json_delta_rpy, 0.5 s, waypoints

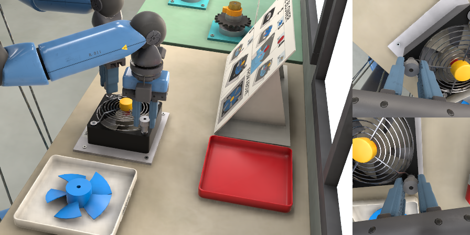R 410 -92 94, 0 0 -100, 99 -11 0, 25. L 314 52 95, 0 0 -100, 48 -88 0, 26. Base. Camera 435 -988 746, 4 81 -58, 100 -1 6

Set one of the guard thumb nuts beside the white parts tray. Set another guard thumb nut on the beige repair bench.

{"right": {"position": {"x": 1.1, "y": -0.5, "z": 0.7}, "rotation": {"roll": 0.0, "pitch": 0.1, "yaw": 12.5}, "grip": 0.01}, "left": {"position": {"x": 0.5, "y": -1.2, "z": 0.8}, "rotation": {"roll": 0.0, "pitch": 0.1, "yaw": 12.4}, "grip": 0.00}, "base": {"forward": 0.0, "left": 0.1, "turn_left": 0.0}}
